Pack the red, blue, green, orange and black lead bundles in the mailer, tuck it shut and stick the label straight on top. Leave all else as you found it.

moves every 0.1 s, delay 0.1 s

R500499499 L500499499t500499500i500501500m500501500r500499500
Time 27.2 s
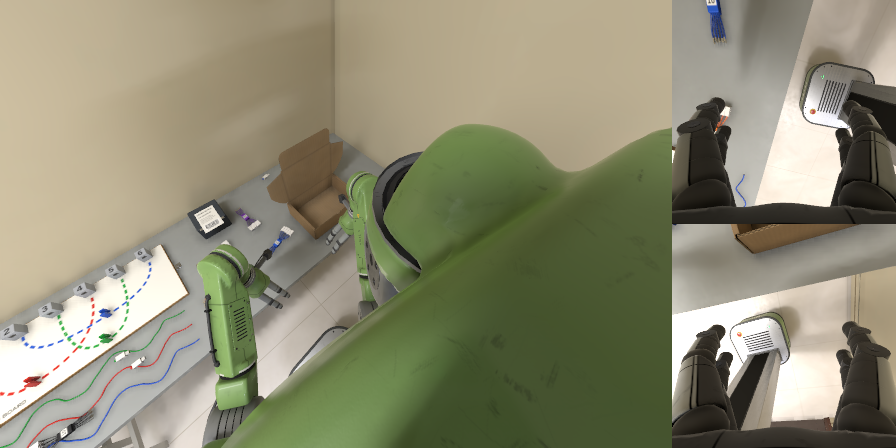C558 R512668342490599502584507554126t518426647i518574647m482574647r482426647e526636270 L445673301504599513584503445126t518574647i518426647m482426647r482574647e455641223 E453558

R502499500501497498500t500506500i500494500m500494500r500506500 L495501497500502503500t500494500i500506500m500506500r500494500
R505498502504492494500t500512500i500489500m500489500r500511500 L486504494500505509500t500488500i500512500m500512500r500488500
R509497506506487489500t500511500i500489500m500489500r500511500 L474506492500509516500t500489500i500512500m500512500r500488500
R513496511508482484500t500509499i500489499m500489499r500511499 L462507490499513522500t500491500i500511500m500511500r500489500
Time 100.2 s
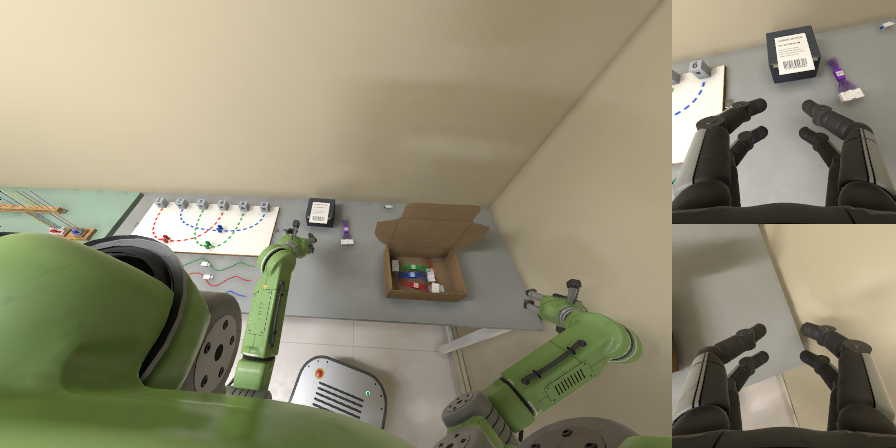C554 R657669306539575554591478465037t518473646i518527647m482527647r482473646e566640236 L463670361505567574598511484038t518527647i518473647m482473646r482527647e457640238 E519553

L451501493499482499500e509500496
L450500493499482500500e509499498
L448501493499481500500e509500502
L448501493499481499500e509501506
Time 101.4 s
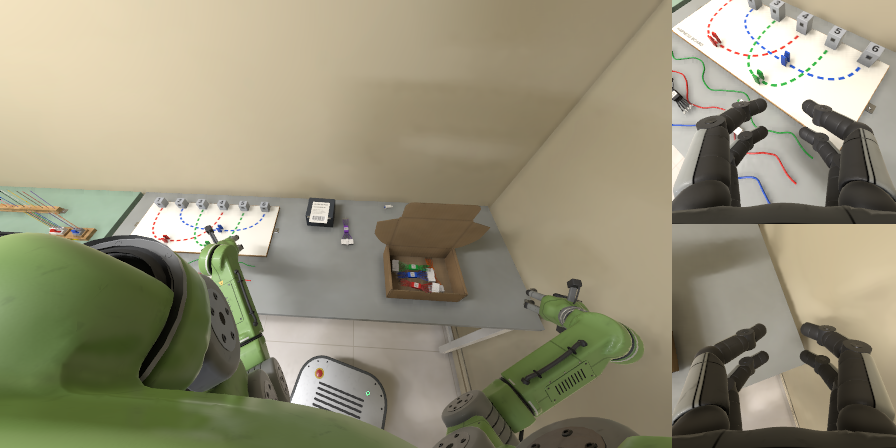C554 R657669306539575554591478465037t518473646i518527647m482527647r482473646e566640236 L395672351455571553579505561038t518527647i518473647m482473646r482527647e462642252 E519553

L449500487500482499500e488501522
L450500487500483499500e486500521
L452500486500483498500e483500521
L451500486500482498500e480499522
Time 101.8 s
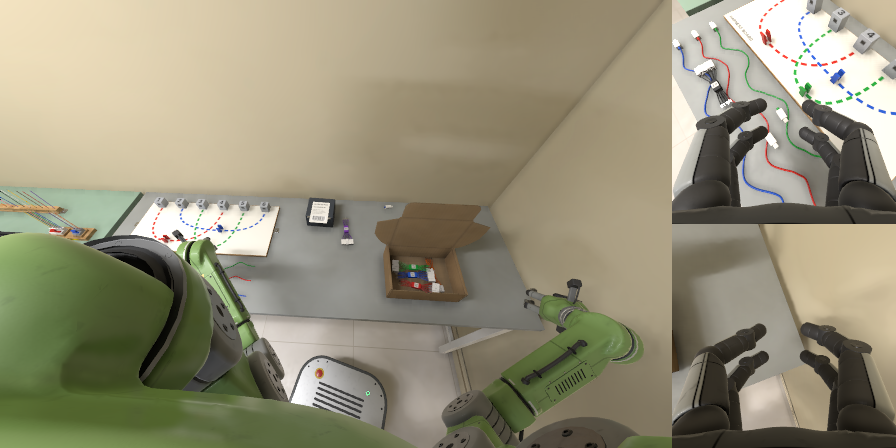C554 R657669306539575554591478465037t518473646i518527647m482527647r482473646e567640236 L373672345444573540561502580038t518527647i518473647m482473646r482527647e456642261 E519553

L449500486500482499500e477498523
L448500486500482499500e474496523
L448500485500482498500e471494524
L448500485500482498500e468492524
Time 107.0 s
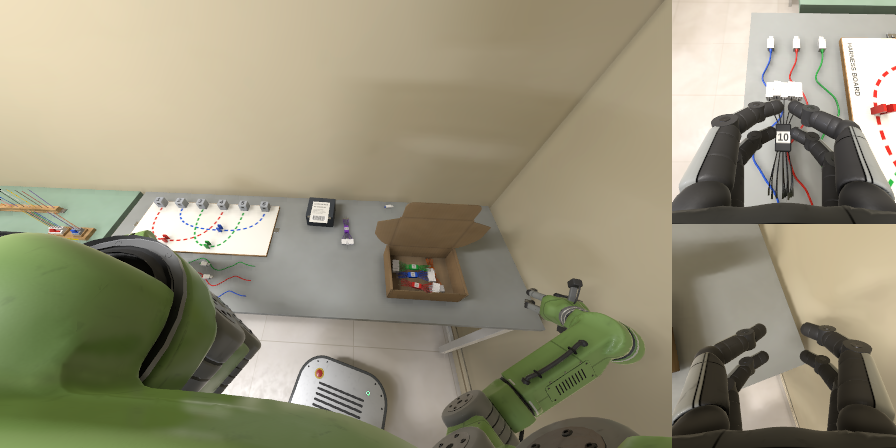C554 R657668306539575554591478465037t518473646i518527647m482527647r482473646e567640236 L326681332436577504507500600000t518508642i518496640m482485645r482515646e427634282 E519553

Lt500494497i500510496m500524489r500476489
Lt500501501i500500501m500514495r500486495
Lt500508503i500491504m500504499r500496499
Lt500508503i500490504m500503499r500497499
Lt500504501i500494502m500506498r500494498
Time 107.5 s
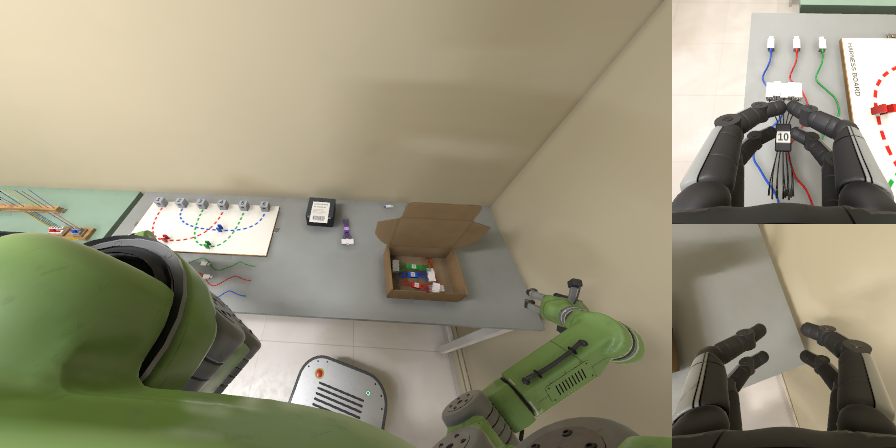C554 R657668306539575554591478465037t518473646i518527647m482527647r482473646e567640236 L326681332436577504507500600007t518513645i518491644m482484646r482516646e427634282 E519553

Lt500492496i500510495m500518492r500481492
Lt500482491i500524487m500529485r500471484
Lt500483492i500523487m500530484r500469484
Lt500490495i500514492m500528486r500472485
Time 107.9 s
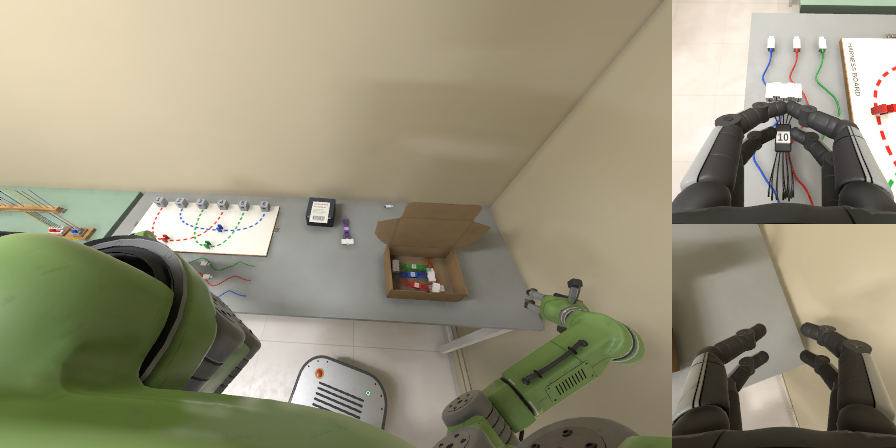C554 R657668306539575554591478465037t518473646i518527647m482527647r482473646e567640236 L326681332436577504507500600000t518507642i518497641m482485645r482514645e427634282 E519553

Lt500497499i500505498m500519492r500481492
Lt500504502i500495502m500510497r500491497
Lt500508503i500489504m500503499r500497499
Li500490504m500503499r500497499
Lt500499499i500502499m500512495r500488495
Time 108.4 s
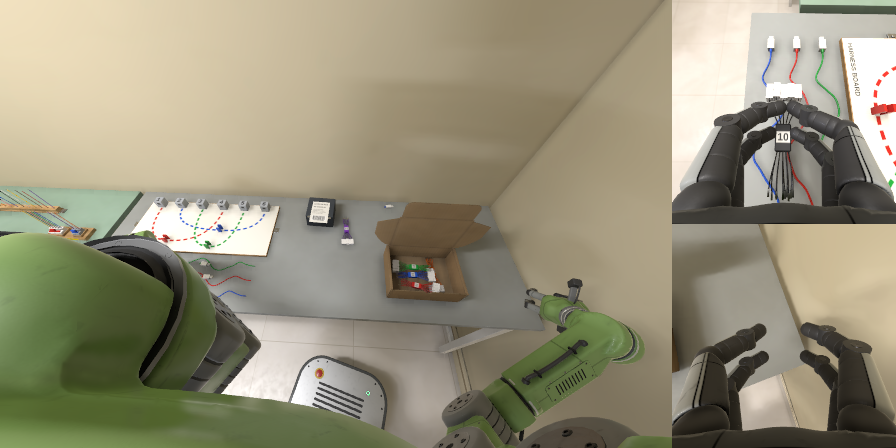C554 R657668306539575554591478465037t518473646i518527647m482527647r482473646e567640236 L326681332436577504507500600006t518513644i518491643m482483646r482516646e427634282 E519553

Lt500487494i500518491m500524489r500476489
Lt500481491i500526486m500531484r500469484
Lt500486493i500519489r500470484
Lt500493497i500510495m500524489r500476489
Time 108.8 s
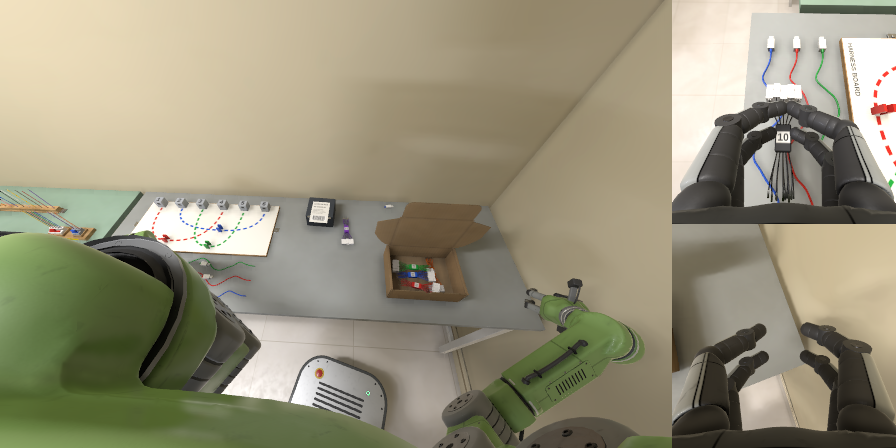C554 R657668306539575554591478465037t518473646i518527647m482527647r482473646e567640236 L326681332436577504507500600000t518508642i518497640m482484645r482515645e427634282 E519553

Lt500500501i500500501m500514495r500486495
Lt500507503i500490504m500504499r500496499
Lt500508502i500489504m500503499r500497499
Lt500505501i500494502m500506498r500494498
Lt500492496i500510495m500519492r500482492
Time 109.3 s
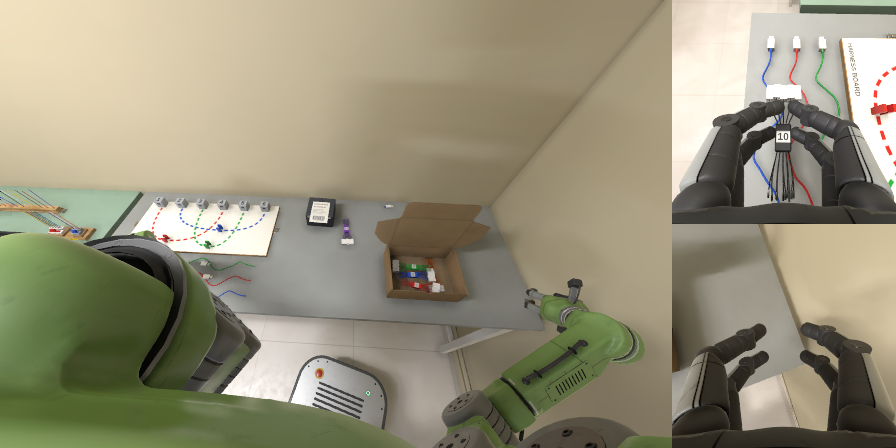C554 R657668306539575554591478465037t518473646i518527647m482527647r482473646e567640236 L326681332436577504507500600010t518514645i518489644m482483646r482516646e427634282 E519553

Lt500482492i500524487m500529485r500471485
Lt500483492i500523487m500531484r500469484
Lt500490495i500514492m500528486r500472485
Lt500497499i500505498m500519492r500481492
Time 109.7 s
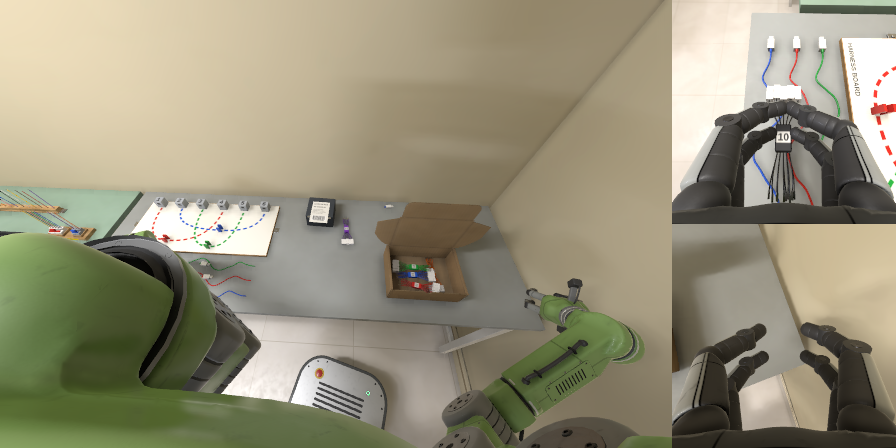C554 R657668306539575554591478465037t518473646i518527647m482527647r482473646e567640236 L326681332436577504507500600000t518507642i518496641m482485645r482515646e427634282 E519553

Lt500504502i500495503m500509497r500491497
Lt500509503i500489505m500503500r500497499
hold
Lt500499499i500502499m500512495r500487495
Lt500487494i500518490m500524488r500476488
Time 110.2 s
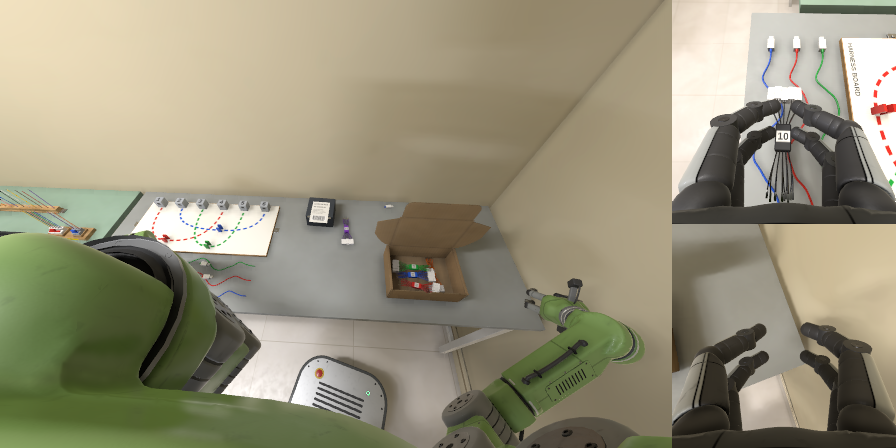C554 R657668306539575554591478465037t518473646i518527647m482527647r482473646e567640236 L326681332436577504507500600011t518515645i518488645m482484646r482516646e427634282 E519553

Lt500481491i500526485m500531483r500469483
Lt500486493i500519489m500530484r500470484
Lt500493497i500509496m500524489r500476489
Lt500500501i500500501m500514495r500486495
Lt500507503i500490504m500504499r500496499
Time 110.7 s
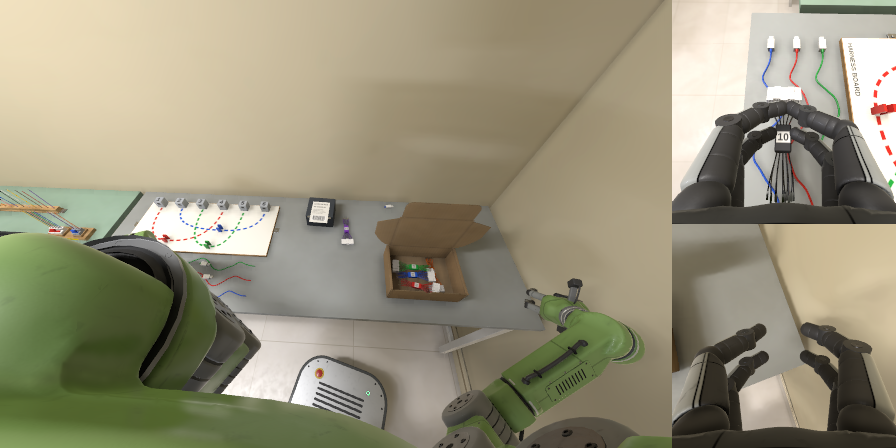C554 R657668306539575554591478465037t518473646i518527647m482527647r482473646e567640236 L326681332436577504507500600000t518508642i518497641m482485645r482515645e427634282 E519553

Lt500508503i500489504m500503499r500497499
Lt500505501i500494502m500506498r500494498
Lt500492496i500510495m500519492r500481492
Lt500482492i500524487m500529485r500471485
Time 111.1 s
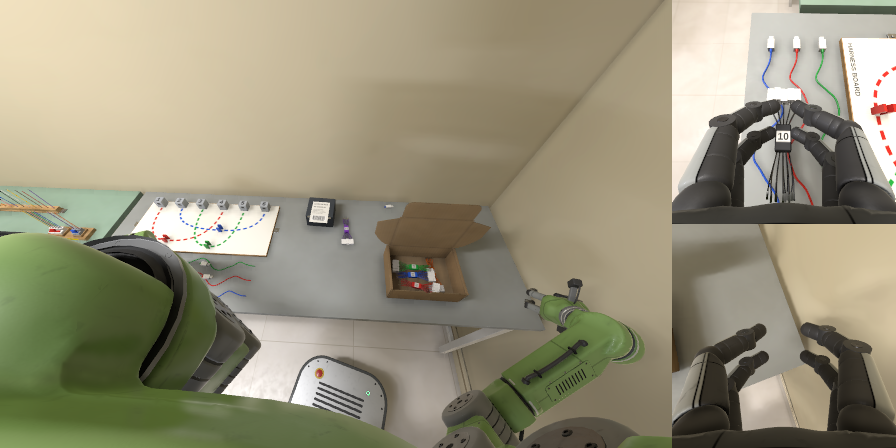C554 R657668306539575554591478465037t518473646i518527647m482527647r482473646e567640236 L326681332436577504507500600007t518513644i518490643m482484646r482515646e427634282 E519553

Lt500483492i500523487m500531484r500469484
Lt500490495i500514492m500528485r500472485
Lt500497499i500505498m500519492r500481492
L503499499500501500500t500504502i500495503m500509497r500491497
L508498500500504500500t500509503i500489505m500503499r500497499
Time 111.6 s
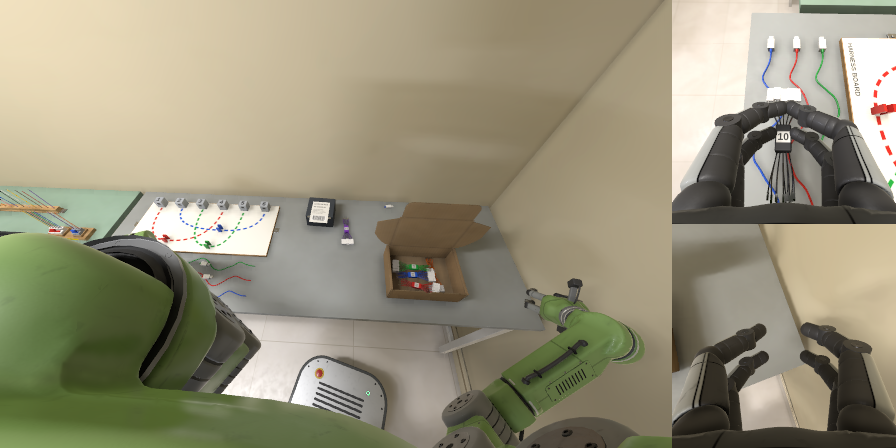C554 R657668306539575554591478465037t518473646i518527647m482527647r482473646e567640236 L327681332436577505508500600000t518508643i518496641m482484646r482515646e428634282 E519553

L515497502501507500500m500503499
L523496504501511500500t500501500i500498501m500509497r500491497
L531496505501514499500t500489496i500515493m500521491r500479491
L535495506502516499500t500480491i500526485m500531484r500469483
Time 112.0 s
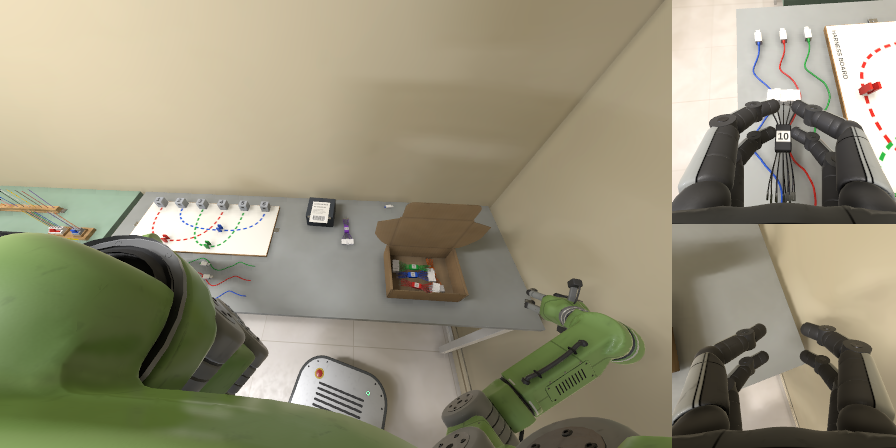C554 R657668306539575554591478465037t518473646i518527647m482527647r482473646e567640236 L336680334438577515523499597005t518512644i518491643m482484646r482515646e435637277 E519553

L536495506502517499500t500484492i500522487
L537495507501518498500t500491496i500513493m500526487r500473487
L538495508501519498500t500499499i500503499m500517493r500483493
L539496508502519499500t500506502i500493503m500507498r500493498
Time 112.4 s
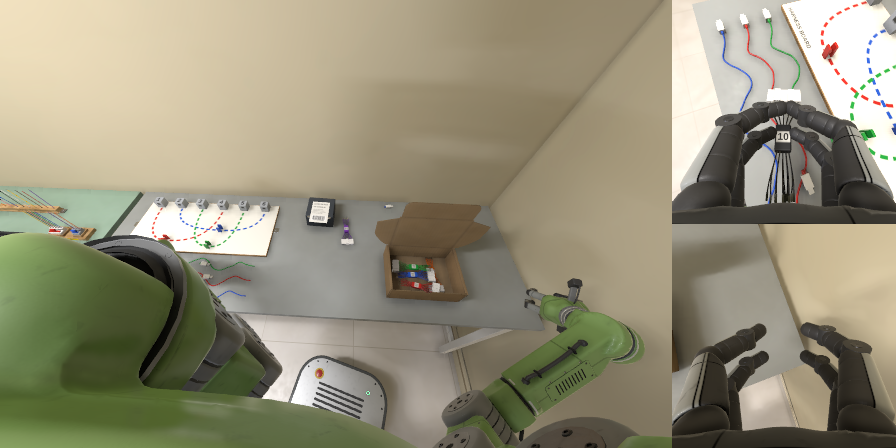C554 R657668306539575554591478465037t518473646i518527647m482527647r482473646e567640236 L353678338446578532548497587000t518508642i518496641m482485646r482515646e445640269 E519553

L539496507502519499500t500509503i500489504m500503499r500497499
L539495507502519498500
L538495508502518498500t500496498i500505498m500515494r500485494
L536496508501517498500t500484493i500521490m500526487r500474487
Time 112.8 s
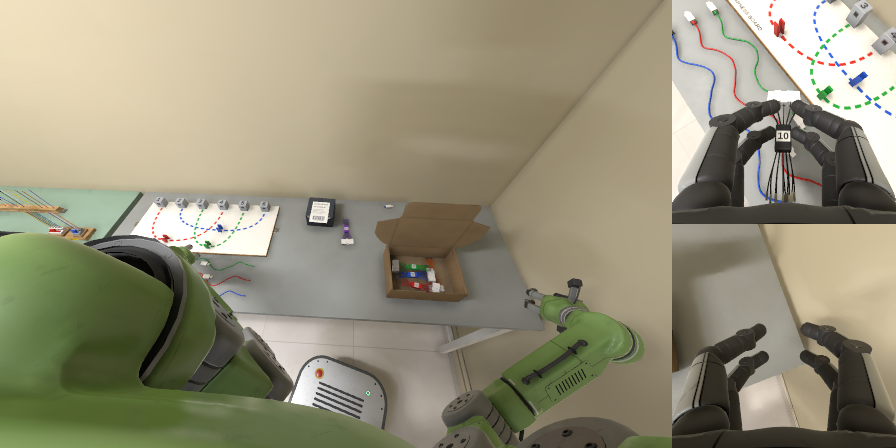C554 R657668306539575554591478465037t518473646i518527647m482527647r482473646e567640236 L371676343459578548571494571011t518515645i518488644m482484646r482516646e453641263 E519553

L536496507501518498500t500481491i500526486m500531484r500469484
L537496507502519498500t500487494i500518490r500470484
L538496506501519498500t500495498i500508496m500522490r500478490
L538495503500519498500t500502501i500498501m500512496r500488495
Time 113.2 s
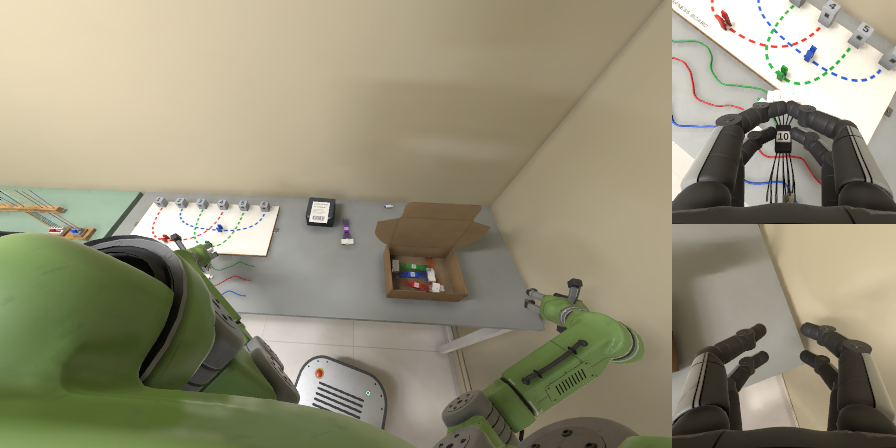C554 R657668306539575554591478465037t518473646i518527647m482527647r482473646e567640236 L388674346475578558587492549000t518507642i518497641m482485645r482515646e459640258 E519553

L538495501500519497500t500508503i500489504m500503499r500497499
L539495498500519497500t500508503m500503499
L539495497499519498500t500502501i500497501m500509497r500491497
L539495497499519497500t500490496i500514494m500521491r500479491
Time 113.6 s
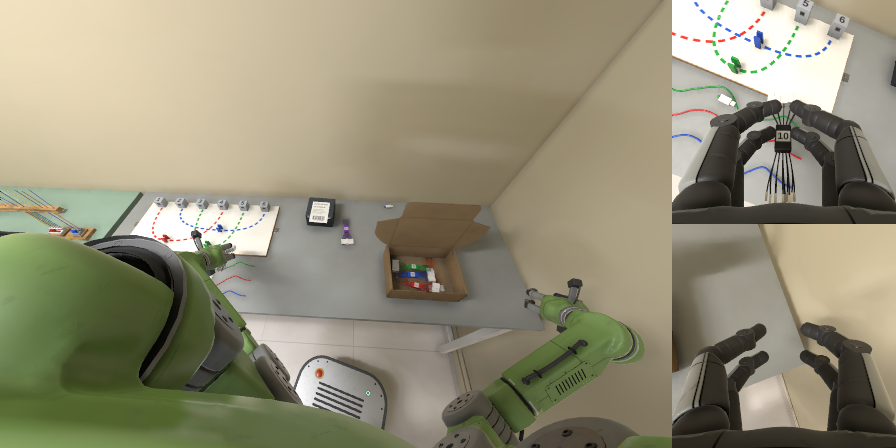C554 R657668306539575554591478465037t518473646i518527647m482527647r482473646e567640236 L405672346494579562597490523011t518515645i518488644m482483646r482516646e462639255 E519553

L538495497499518497500t500481491i500526486m500531484r500469484
L535495497499517497500i500522488
L535496497498518497500t500491495i500512493m500527487r500474487
L537495497498519498500t500498499i500503499m500518493r500483493
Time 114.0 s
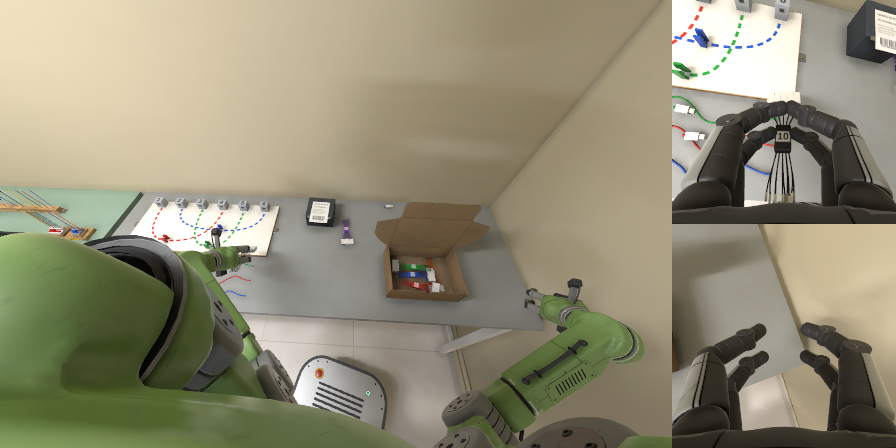C554 R657669306539575554591478465037t518473646i518527647m482527647r482473646e567640236 L422670345513580559599487496000t518508642i518497641m482484646r482514646e464638252 E519553

L539496497499519497500t500505502i500493503m500508498r500493498
L538495497499519497500t500508503i500489504m500503499r500497499
L539495497498519497500
L539495498498518497500t500496498i500505498m500515494r500485494
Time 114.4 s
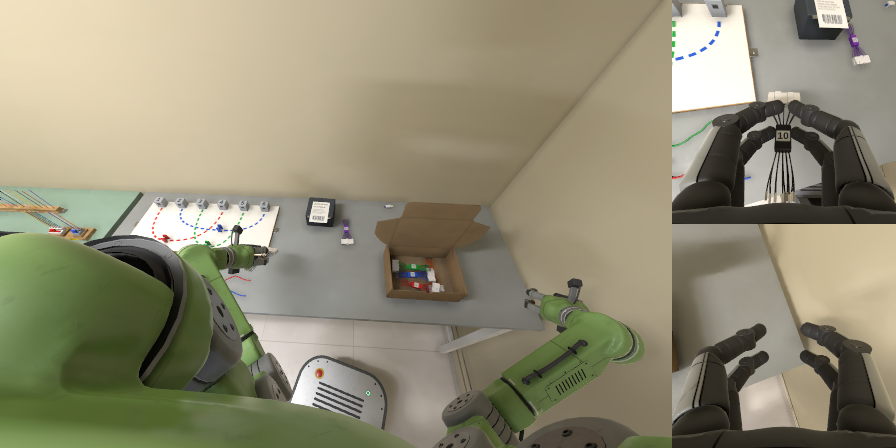C554 R657669306539575554591478465037t518473646i518527647m482527647r482473646e567640236 L440667344531580551594484469010t518514645i518488644m482483646r482516646e464636251 E519553

L539495498499519497500t500485493i500520490m500527487r500474487
L539495497499519497500t500481490i500525486m500531483r500469483
L538495497498518498500t500488494i500518490m500530484r500470484
L536495498498518498500t500495498i500508496m500522490r500478490
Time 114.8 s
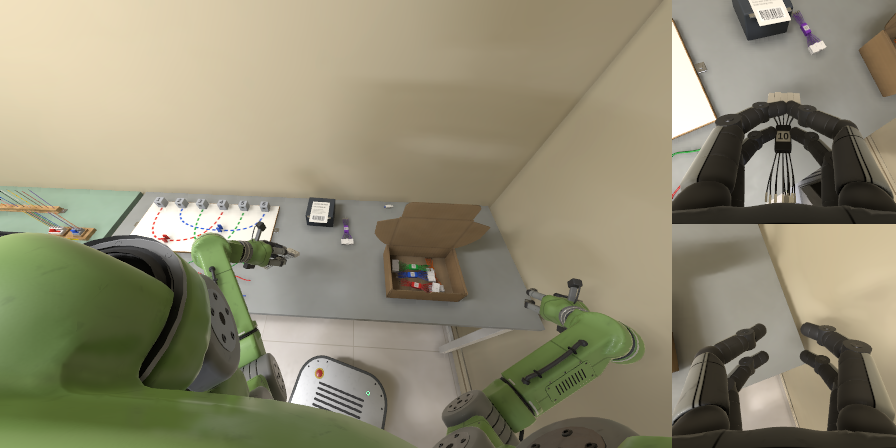C554 R657669306539575554591478465037t518473646i518527647m482527647r482473646e567640236 L458665343545580539581481445000t518507642i518497641m482485646r482515646e461634251 E519553

L536495498499518497500t500502501i500498501m500512495r500488495
L538495498499518497500t500508503i500489504m500503499r500497499
L540496498499517498500t500508503
L542497498499514498500t500502501i500497502m500509497r500491497
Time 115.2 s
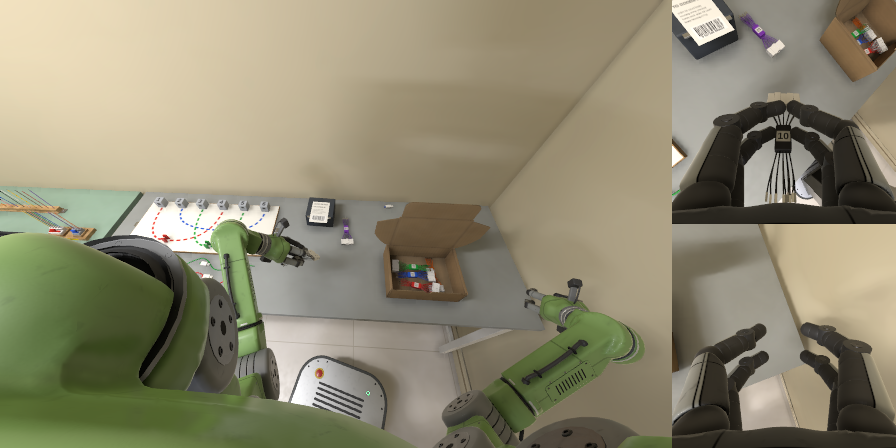C554 R657669306539575554591478465037t518473646i518527647m482527647r482473646e567640236 L476663342556579524563478426008t518514645i518489644m482483646r482516646e459633255 E519553

L544499499500510499500t500490496i500514494m500521491r500479491
L548502499502506500500t500481491i500526486m500531484r500469484
L550504499503502500500
L551505500504499500500t500491495i500512493m500527487r500474487
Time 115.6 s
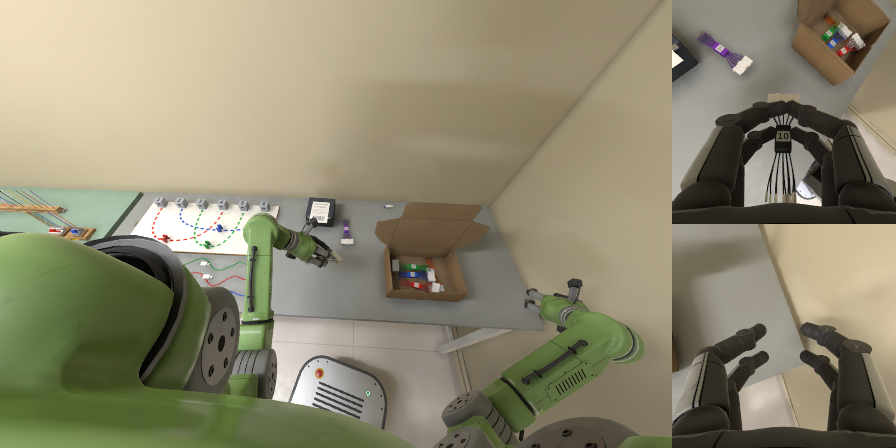C554 R657669306539575554591478465037t518473646i518527647m482527647r482473646e566640236 L497664342558579519555479419000t518508642i518497641m482485646r482514646e458634255 E519553

L551505500504498501500t500498499i500503499m500517493r500483493
L549505500504498501500t500505502i500493503m500507498r500493498
L549506500505498500500t500508503i500489504m500503499r500497499
L551506500505497500500
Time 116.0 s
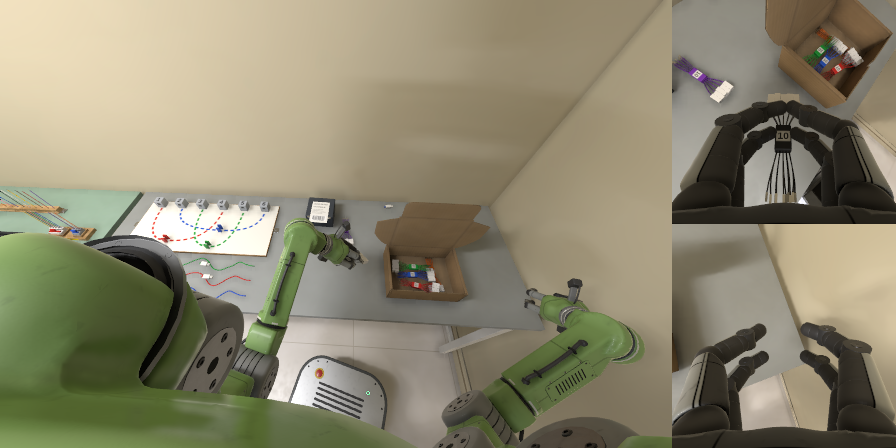C554 R657669306539575554591478465037t518473646i518527647m482527647r482473646e566640236 L519667342556579525557485419003t518512644i518492643m482484646r482515646e457636257 E519553

L552505501504497501500t500496498i500505498m500515494r500485494
L552505501504498501500t500485493i500520490m500527487r500474487
L553505500505498501500t500482491i500525486m500531484r500469483
L553506500505498501500t500488494i500518490r500470484
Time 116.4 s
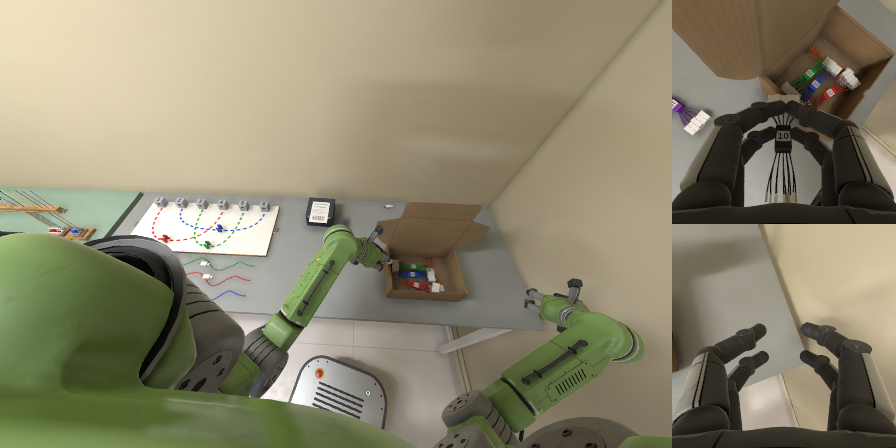C554 R657669306539575554591478465037t518473646i518527647m482527647r482473646e566640236 L543670343553579532560492421000t518507642i518497641m482485646r482515646e462637264 E519553

L551505500504498500500t500495498i500508496m500522490r500478490
L549505500504498500500t500502501i500498501m500512495r500488495
L546505500504498501500t500508503i500489504m500503499r500497499
L543504501504498501500t500508503i500490504
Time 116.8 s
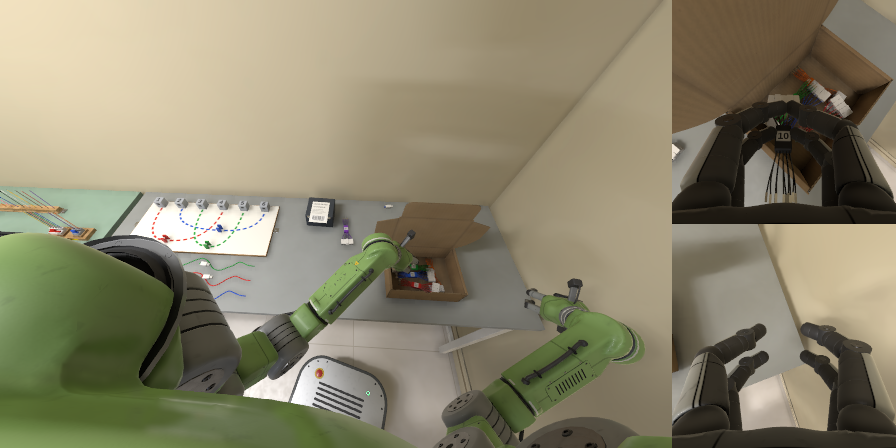C554 R657669306539575554591478465037t518473646i518527647m482527647r482473646e566640236 L564672343550578537562497422000t518510643i518494642m482484646r482515646e473636272 E519553

L535502501503498500500t500502501i500497502m500509497r500491497
L523501500502499500500t500490496i500514494m500521491r500479491
L512500500t500481491i500526486m500531484r500469484
L504500500
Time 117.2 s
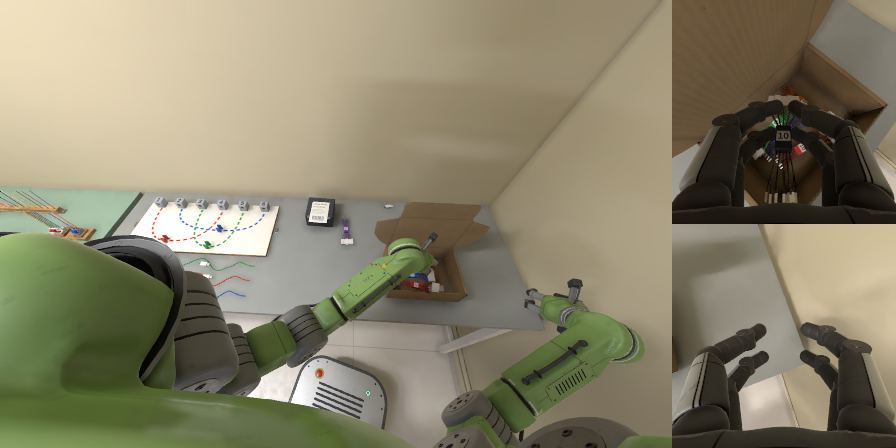C554 R656669306539575554591478465037t518473646i518527647m482527647r482473646e566640236 L576674343549577540563500423000t518508642i518497641m482485646r482515646e481634275 E519553

Lt500491496i500513493m500526487r500473487
Lt500498499i500503499m500517493r500483493
Lt500505502i500493503m500507498r500493498
Lt500508502i500489504m500503499r500497499
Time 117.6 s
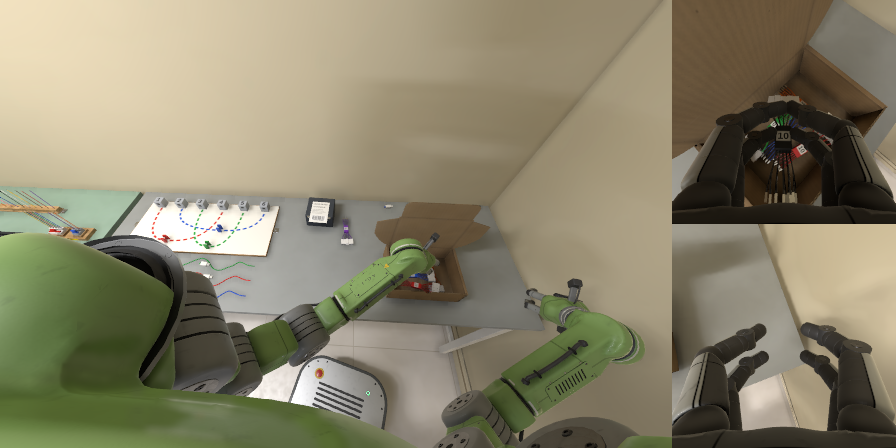C554 R656669306539575554591478465037t518473646i518527647m482527647r482473646e566640236 L576674343549577540563500423000t518509643i518496642m482484646r482515646e482634275 E519553

Lt500507502
L498499500t500496498i500505498m500515494r500485494
L497498500t500485493i500520489m500526487r500474487
Lt500481492i500525486m500531484r500469484
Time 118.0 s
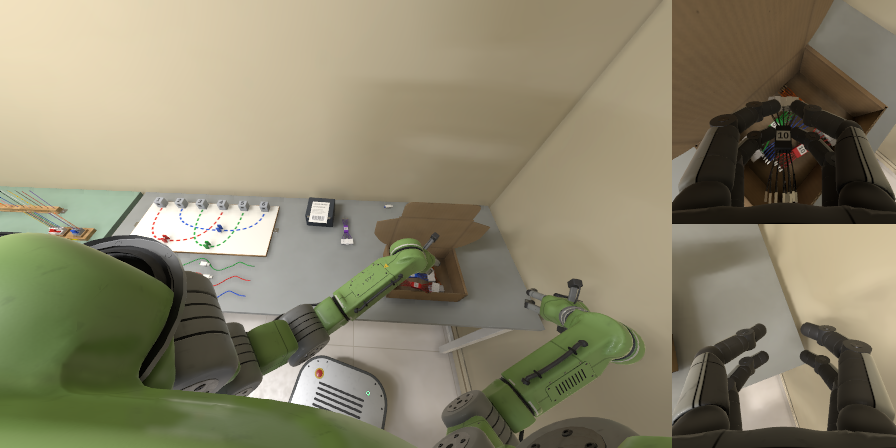C554 R656669306539575554591478465037t518473646i518527647m482527647r482473646e566640236 L576673344549577540563500423000t518509642i518495642m482484646r482515646e481634275 E519553

Lt500488494i500518490r500470484
Lt500495498i500508496m500522490r500478490
Lt500502501i500499501m500512495r500488495
Lt500509503i500490504m500503499r500497499
Li500490504
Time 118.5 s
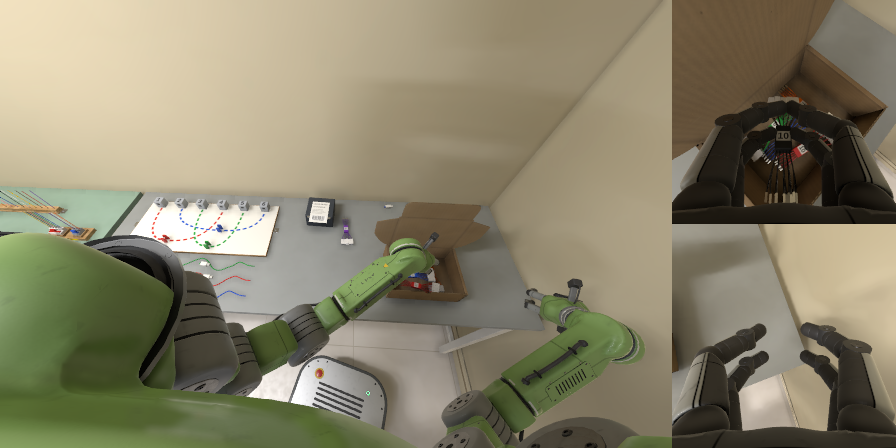C554 R656669306539575554591478465037t518473646i518527647m482527647r482473646e566640236 L576673344549577540563500423000t518510643i518494642m482484646r482515646e481634275 E519553

Li500492503
Lt500495499i500505498m500513496r500487496
Lt500485494i500520491m500524489r500476489
L499500499t500481491i500526486m500531484r500469484
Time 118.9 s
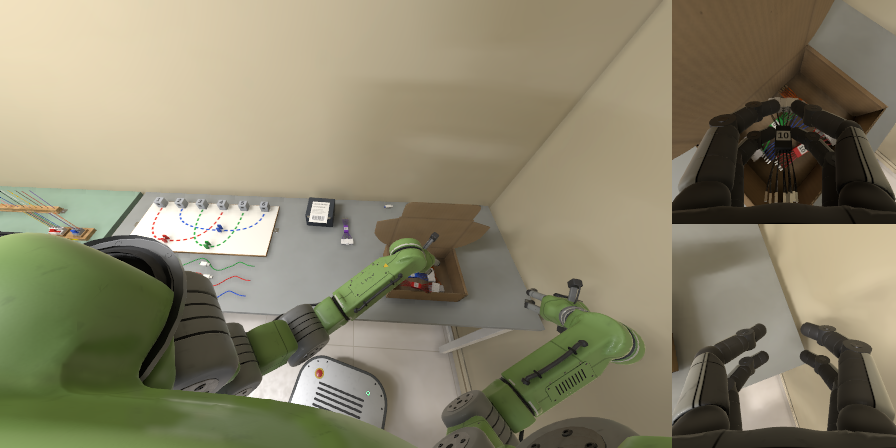C554 R656669306539575554591478465037t518473646i518527647m482527647r482473646e566640236 L576673344549577540563500423000t518509643i518494642m482484646r482515646e481634275 E519553

L499506500t500486493i500520489
L499514500t500493496i500511494m500525488r500475488
L499523500501500499500t500499500i500501500m500515494r500485494
L500531500t500507502i500492503m500505498r500495498
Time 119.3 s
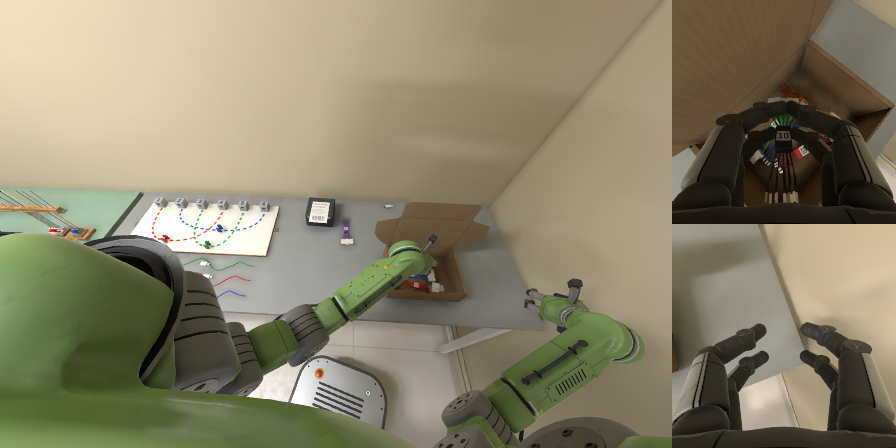C554 R656669306539575554591478465037t518473646i518527647m482527647r482473646e566640236 L576680344550577541563500423000t518508643i518497641m482485646r482515646e481635275 E519553

L500529500t500508503i500489504m500503499r500497499
L499521500t500506502i500492503m500505499r500495499
L499514500t500493497i500508496m500517493r500483493
L498510499t500484493i500521489m500526487r500474487
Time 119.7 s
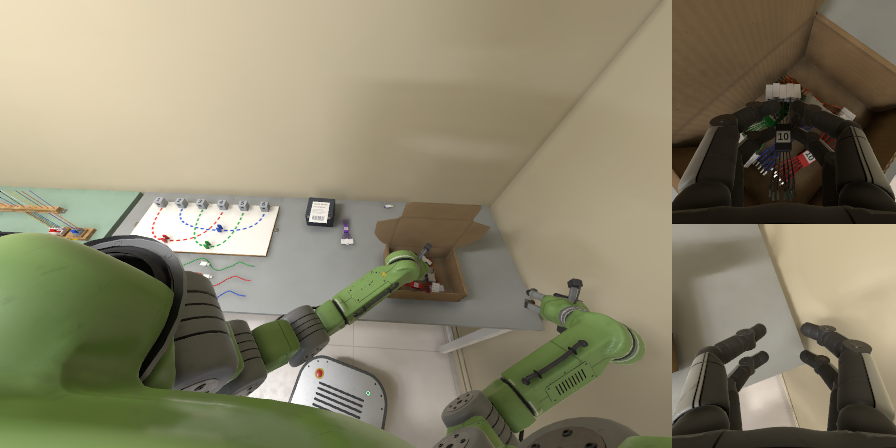C554 R656669306539575554591478465037t518473646i518527647m482527647r482473646e566640236 L576690344550576541563500423008t518513645i518489644m482484646r482515646e481636275 E519553

L498505499t500489495i500515492m500521490r500479490
Lt500506502i500495502m500507497r500493497
Lt500517504i500480506m500494501r500507501
Lt500518504i500477506m500491501r500510501
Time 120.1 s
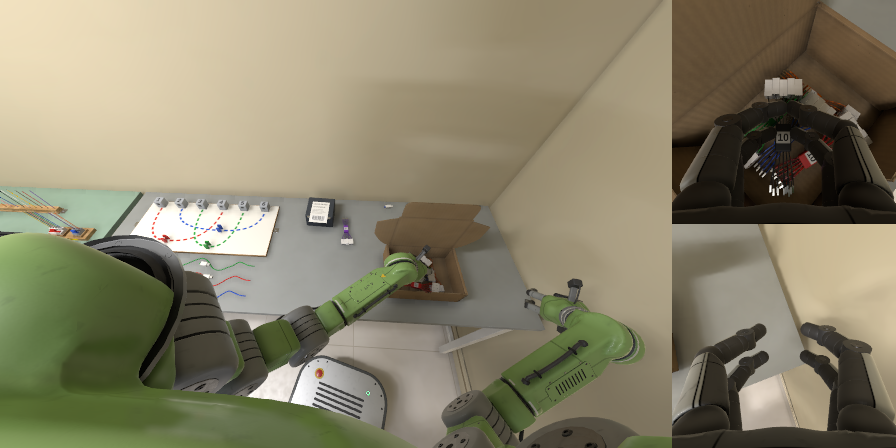C554 R656669306539575554591478465037t518473646i518527647m482527647r482473646e566640236 L576691344550576541563500423006t518514644i518491643m482483646r482516646e481637275 E519553

Li500482504m500490501r500511501
Lt500505501i500492501m500493501
Lm500497500r500503500
hold
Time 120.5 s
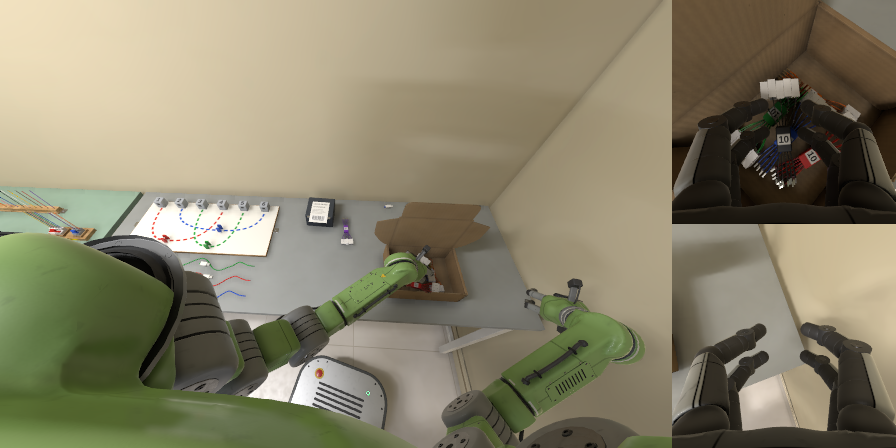C554 R656669306539575554591478465037t518473646i518527647m482527647r482473646e566640236 L576691344550576541563500423036t518526647i518474647m482474647r482526647e481637275 E519553

Lt500499500m500501500r500499500
Li500501500
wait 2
L499492499
L500484499t500497500i500503500m500503500r500497500
L502480498498498499500t500492500i500508500m500509500r500491500
L504480496495496498500t500488500i500512500m500512500r500488500
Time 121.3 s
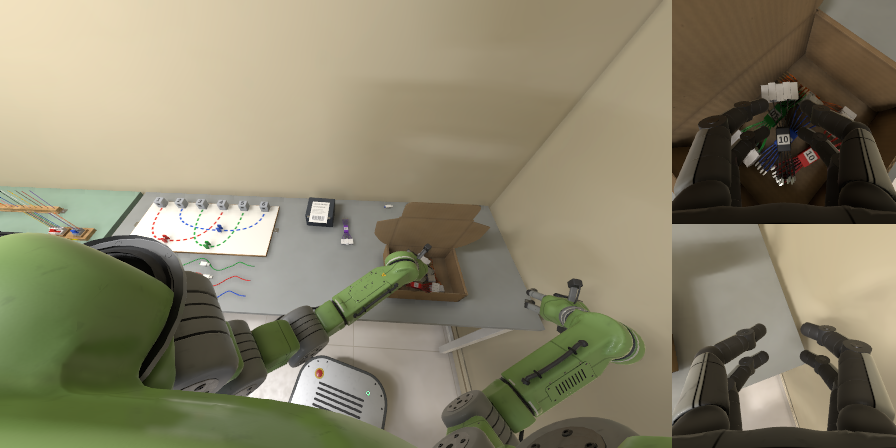C554 R656669306539575554591478465037t518473646i518527647m482527647r482473646e566640236 L577687344550576541564500423032t518524647i518476647m482476647r482524647e481636275 E519553

L509487493491493497500t500488500i500512500m500512500r500488500
L514495491487491495500t500494498i500509497m500509497r500491497
L515499491485490495500t500499500i500502500m500502500r500498500
L515499490485490495500t500497499i500504498m500504498r500496498
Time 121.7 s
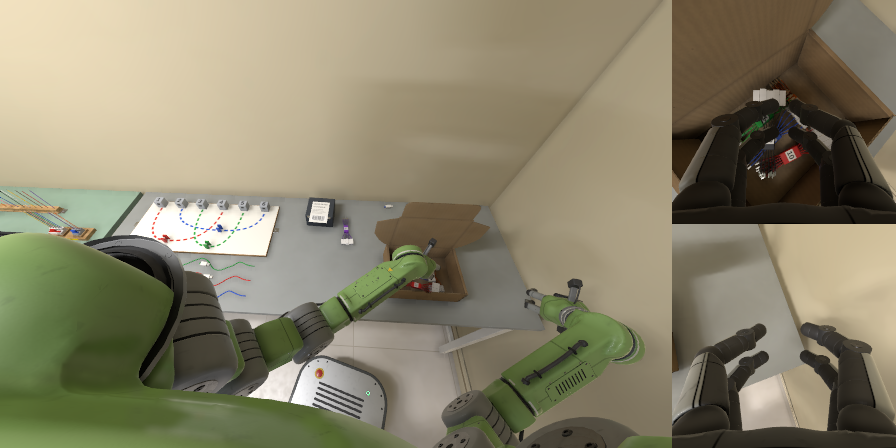C554 R657669306539575554591478465037t518473646i518527647m482527647r482473646e566640236 L581683341550579536570487430008t518512646i518488646m482488646r482512646e485634277 E519553

L515499490486490495500t500489496i500514494m500514494r500486494
L515500489486490495500t500500501i500499500m500499500r500500501
L514500489486490495500t500495498i500509497m500509497r500491497
L513500491487491495500t500503502i500495503m500496503r500504503
